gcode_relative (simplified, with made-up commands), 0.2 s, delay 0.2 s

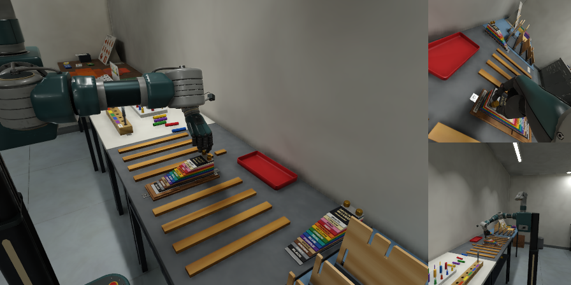R 545 -57 102, 0 -1 -100, -2 -100 1, 0, tips 5 38 124, 27 55 125, 7 45 70, -10 42 61, -22 41 56. Base. Camera 119 -808 598, 47 74 -47, 85 -53 0

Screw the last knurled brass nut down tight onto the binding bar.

M100 (thumb) 2.7 -1.1 -0.6
M100 (index) -2.1 1.5 -0.3
